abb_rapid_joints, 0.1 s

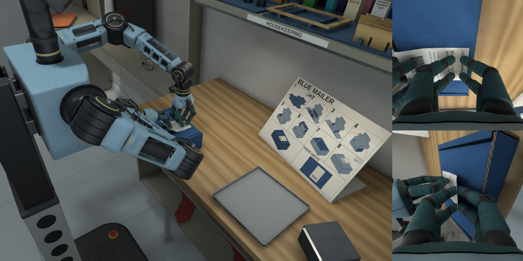R joints 50 23 -93 128 -4 -107 -88, 396 -22 955, 79 -2 -61, -61 1 -79, 0, tips 19 -7 130, 19 5 131, -19 6 130, -19 -6 130. L joints 101 4 -118 78 -72 67 67, 477 -23 945, 1 0 -100, 100 -2 1, 7, tips 18 12 131, 19 -12 131, -19 -13 131, -19 11 130. Torso joints 747. Base. Camera -96 -807 1642, 51 61 -61, 79 -61 4
T_ROB_R: MoveAbsJ [49.7,23.0,-92.9,128.4,-4.1,-106.8,-87.7], vmax, fine, tool0;
T_ROB_R: g_MoveTo 0.0;
T_ROB_R: Set_thumb [18.6,-6.6,130.4];
T_ROB_R: Set_index [18.6,5.1,130.6];
T_ROB_R: Set_middle [-18.6,5.7,129.9];
T_ROB_R: Set_ring [-18.6,-6.2,130.4];
T_ROB_L: MoveAbsJ [101.5,3.5,-117.8,77.8,-72.4,66.6,66.6], vmax, fine, tool0;
T_ROB_L: g_MoveTo 7.2;
T_ROB_L: Set_thumb [18.5,11.5,130.6];
T_ROB_L: Set_index [18.6,-11.8,131.0];
T_ROB_L: Set_middle [-18.6,-12.6,131.0];
T_ROB_L: Set_ring [-18.6,10.8,130.5];
Set_torso [746.8];
Set_base [0.0,0.0,0.0];

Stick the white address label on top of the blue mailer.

T_ROB_R: MoveAbsJ [49.6,23.1,-83.4,127.9,10.5,-106.5,-92.2], vmax, fine, tool0;
T_ROB_R: g_MoveTo 0.2;
T_ROB_R: Set_thumb [18.6,1.2,126.7];
T_ROB_R: Set_index [18.6,-7.4,124.1];
T_ROB_R: Set_middle [-18.6,-2.3,126.2];
T_ROB_R: Set_ring [-18.6,5.2,124.8];
T_ROB_L: MoveAbsJ [100.4,3.3,-118.1,77.0,-72.4,66.2,66.0], vmax, fine, tool0;
T_ROB_L: g_MoveTo 8.1;
T_ROB_L: Set_thumb [18.4,12.5,130.9];
T_ROB_L: Set_index [18.6,-12.6,131.2];
T_ROB_L: Set_middle [-18.6,-11.7,131.1];
T_ROB_L: Set_ring [-18.6,12.4,131.4];
Set_torso [745.7];
Set_base [-0.2,0.0,0.0];
